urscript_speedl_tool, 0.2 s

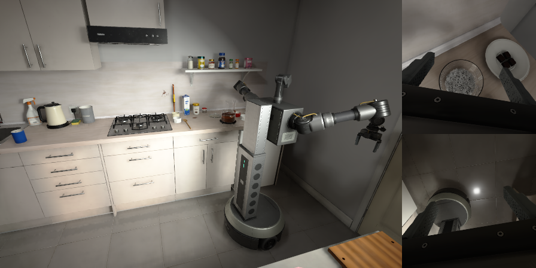R 1190 621 1233, 0 100 0, 34 0 -94, 110. L 624 586 2414, 39 61 69, 87 0 -49, 110. Base. Camera 1618, 0 40 92, 100 -1 0

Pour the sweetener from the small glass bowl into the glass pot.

speedl(in_tool([0.000, 0.000, 0.000, 0.00, 0.00, 0.00]), a=5) # right
rq_move(0) # right
speedl(in_tool([0.000, 0.000, 0.000, 0.00, 0.00, 0.00]), a=5) # left
rq_move(0) # left
set_base([0.000, 0.000, 0.00])
